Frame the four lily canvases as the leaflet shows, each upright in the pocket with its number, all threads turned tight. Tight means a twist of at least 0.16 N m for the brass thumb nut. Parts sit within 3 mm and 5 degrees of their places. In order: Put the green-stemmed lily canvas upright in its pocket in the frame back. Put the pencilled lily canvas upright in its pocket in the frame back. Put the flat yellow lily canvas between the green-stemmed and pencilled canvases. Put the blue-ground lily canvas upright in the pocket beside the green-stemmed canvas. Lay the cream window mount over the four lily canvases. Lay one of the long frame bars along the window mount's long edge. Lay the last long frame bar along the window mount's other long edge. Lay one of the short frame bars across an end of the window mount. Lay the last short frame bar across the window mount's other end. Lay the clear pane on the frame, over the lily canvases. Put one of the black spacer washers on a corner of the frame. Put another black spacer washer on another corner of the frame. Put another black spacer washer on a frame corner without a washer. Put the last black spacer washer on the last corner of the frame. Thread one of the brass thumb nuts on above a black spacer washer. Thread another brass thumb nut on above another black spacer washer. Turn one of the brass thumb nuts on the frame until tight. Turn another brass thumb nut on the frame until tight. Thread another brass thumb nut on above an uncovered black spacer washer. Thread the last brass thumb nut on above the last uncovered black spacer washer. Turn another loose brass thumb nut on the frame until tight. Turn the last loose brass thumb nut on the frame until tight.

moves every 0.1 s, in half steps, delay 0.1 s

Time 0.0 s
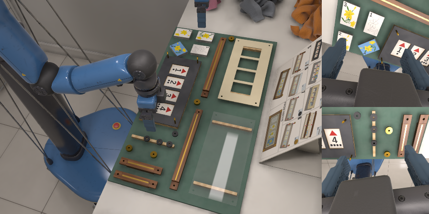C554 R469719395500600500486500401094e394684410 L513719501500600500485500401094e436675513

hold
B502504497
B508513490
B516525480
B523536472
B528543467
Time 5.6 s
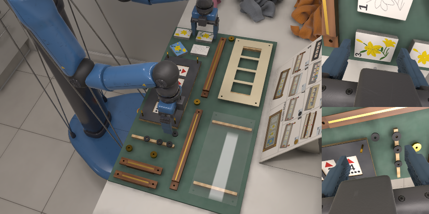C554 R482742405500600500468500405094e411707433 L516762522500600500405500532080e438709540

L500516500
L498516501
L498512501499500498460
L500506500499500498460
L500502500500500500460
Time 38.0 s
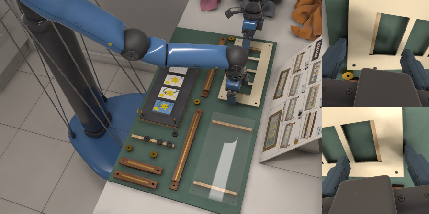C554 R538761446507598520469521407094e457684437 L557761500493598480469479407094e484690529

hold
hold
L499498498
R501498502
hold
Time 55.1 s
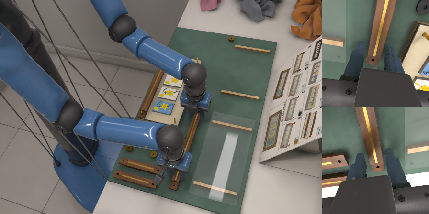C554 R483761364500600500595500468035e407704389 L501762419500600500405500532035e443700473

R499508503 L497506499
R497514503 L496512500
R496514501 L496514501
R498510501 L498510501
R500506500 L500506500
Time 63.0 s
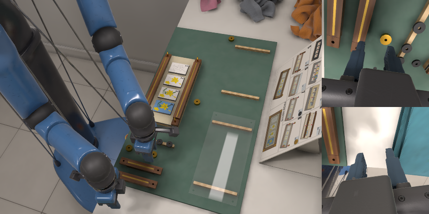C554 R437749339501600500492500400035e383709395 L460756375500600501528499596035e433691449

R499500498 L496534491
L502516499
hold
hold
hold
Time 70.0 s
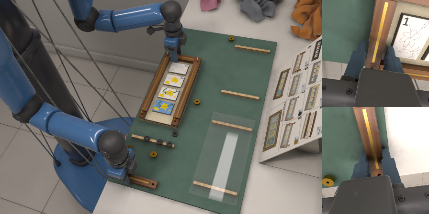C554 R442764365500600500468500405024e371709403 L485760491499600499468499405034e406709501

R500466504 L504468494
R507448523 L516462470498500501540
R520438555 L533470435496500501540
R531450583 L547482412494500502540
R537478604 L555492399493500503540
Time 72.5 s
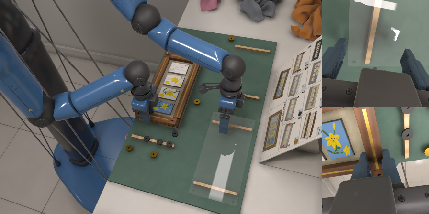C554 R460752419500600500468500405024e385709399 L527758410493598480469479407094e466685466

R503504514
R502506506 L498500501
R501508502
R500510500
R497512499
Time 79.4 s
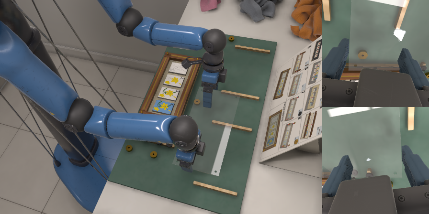C554 R493750380507598518468519407085e411703390 L512750436494598481469480407085e443703485

R448500596 L444502587
R446498597 L444500587
R446498597 L444500587
R448500596 L444500587498502501500
R448500596 L446500586
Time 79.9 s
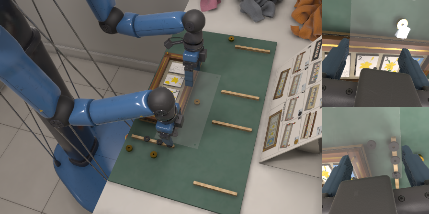C554 R479750405507598518468519407085e395708398 L497750460494598481469480407085e424708497

R448500596504500500500 L445500584
R452500590 L448500581
R462498573 L457500564
R474498553 L469500542
R488498529 L484500519
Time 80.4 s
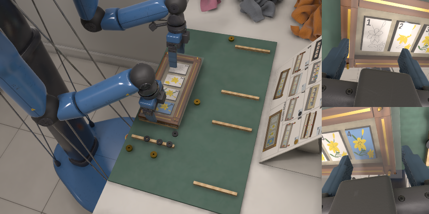C554 R466750426506598518468519407085e385709399 L485750482494598480468479407085e410709500

R498498512
hold
hold
hold
R503498507 L497502497498500501500
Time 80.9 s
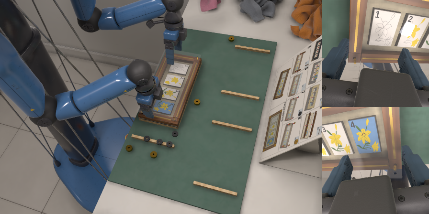C554 R465750428506598519468520407085e385709399 L484750484494598481468480407085e409709500

R505500507
R505504507 L499504496
R504506505 L499508496
R502510506 L499512496
R502514506 L499516496
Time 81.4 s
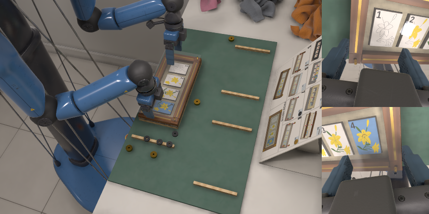C554 R465752428506598519468520407085e385709399 L484752484494598481469480407085e409709500

R502514506 L498516494
R502510506 L496512495
R502506506 L498508494
hold
L499500496
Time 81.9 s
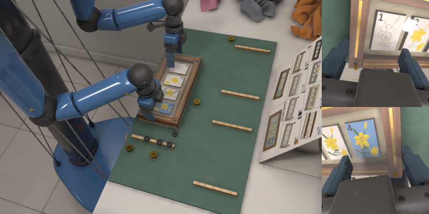C554 R465755428506598518468519407085e385709399 L484755484494598481468480407086e408709500

hold
R502500506501500497509 L499498496498500501509
hold
R502498506504500499500
L499500496
hold
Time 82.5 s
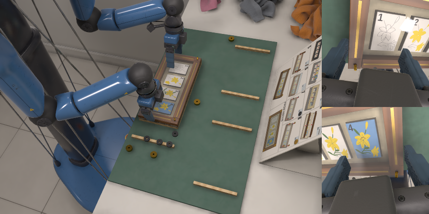C554 R465755429506598519468520407094e385709399 L484755483494598481468480407094e408709500

R500500500
R500496500 L500496500498500501460
R500480494 L499478496500502500460
R502462482498500501460 L499460486502506499460
R505464447494500502460 L498470447504524499500
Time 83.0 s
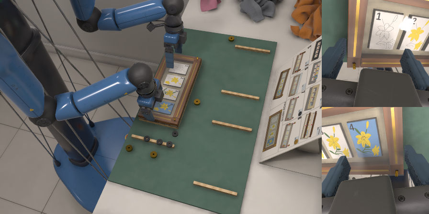C554 R465752428507598519468520407094e385709399 L483752483493598480467479408094e409709500

R509476408491500504460 L498490408506542498460
R511490386489500504500 L497498385507552497460
R510498378487500505460 L498498376507556495471
R508502374485500506468 L497500374506556493500
R510500378486500503500 L496500377505556491500
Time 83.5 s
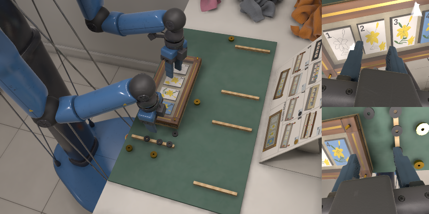C554 R468747400503599511468511406044e389709397 L483749455491599491431487429034e421709496

R507500383486500503500 L498498376503556492500
R507502394486500503500 L497498374503556492500
R505508425491500504500 L499500373503558490500
R504512455494500502500 L500506375501556491500
R501508480 L498528393500548494500
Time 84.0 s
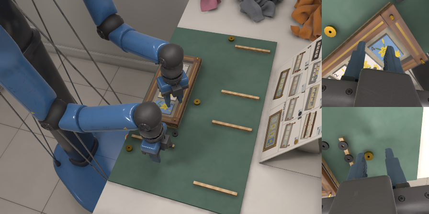C554 R470749373500600501468501405034e395708394 L482750417497600500402497479034e433704478

R500502496 L500552418500538494500
L501556454499522496500
L500544483497508499500
L500526496
L500508500
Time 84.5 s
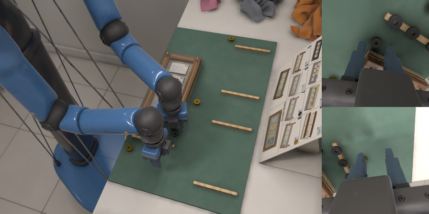C554 R470749373500600500468500405034e395708394 L482761406499600500400499498034e436702471

hold
hold
L497512499
L497522499
L497522499
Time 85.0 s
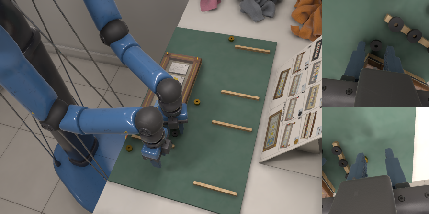C554 R470749373500600500468500405034e395708394 L482764406500600500400500498034e436702471

L500516500500500500466
L500508500
hold
hold
L500500500
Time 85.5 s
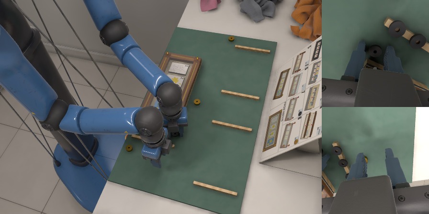C554 R470749373500600500468500405034e395708394 L482766405500600500400500498022e436702471

hold
hold
hold
L500480500
L500454500
L501426502
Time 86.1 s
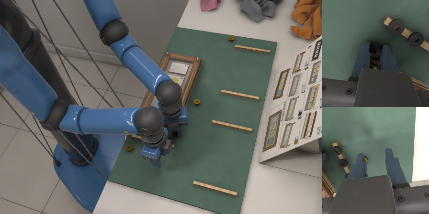C554 R470749373500600500468500405034e395708394 L482762405500600500400500498021e436702471

R499500503 L502414510
R504504516 L515442548
R511512532 L530480591
R520518555 L536500613
R527524573 L535502615
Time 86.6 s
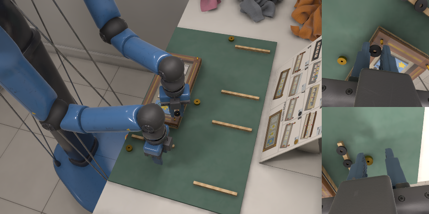C554 R473753382500600500468500405034e395708395 L488749425499600499400499498021e434705480

R526530576 L536500613
R522534567 L535500611
R514534540 L535500611
R504528516 L536502613
R500516504 L536502613
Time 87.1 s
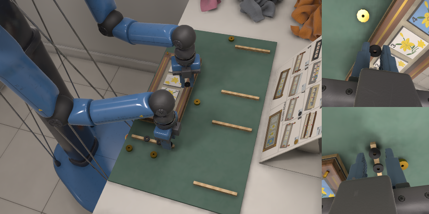C554 R477761394500600500468500405034e398707397 L497749453499600499400499498021e429708492

L535500611
R500500500 L533500605
L530500598
L522500573
L514500546
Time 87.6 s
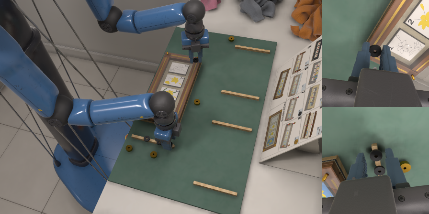C554 R477761394500600500468500405034e397707397 L505749479499600499400499498021e429708497

L506502521
L502500506
hold
L500500500
L501502502
R500504500 L498510507
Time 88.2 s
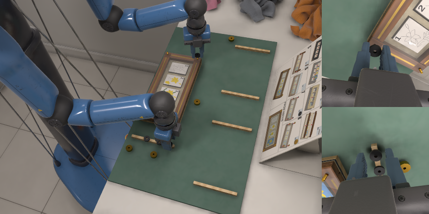C554 R477761394500600500468500405034e397707397 L506749482500600500400500498021e430708497

R498510501 L498516512
R498510501 L499516509
R500508500500500500466 L500512504
L500510500
L500510500
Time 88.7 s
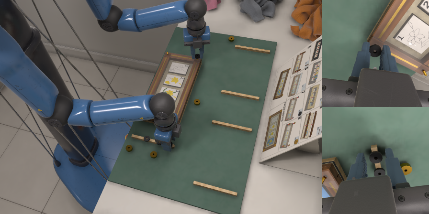C554 R477763394500600500468500405034e397707397 L506754484499600500400499498021e429708498

L500512500
L500512500499500498500
L500510500
L500508500
hold
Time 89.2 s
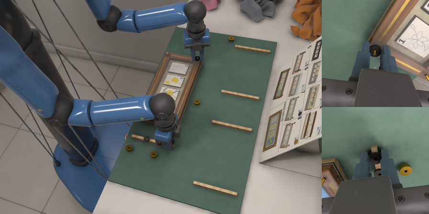C554 R477763394500600500468500405021e397707397 L506756484500600499400500498021e428708498

L500502500
hold
hold
L500502500500500500510
hold
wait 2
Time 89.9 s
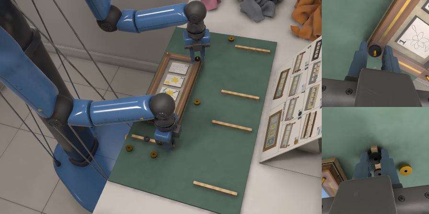C554 R477763394500600500468500405021e397707397 L506757484500600500400500498031e428708498

R500490500 L497488499500498500500
R499472503 L496468495500494500500
R505452517 L487462477500478500504
R514440540 L470470452500452500500
R522446556 L458482431500432500500
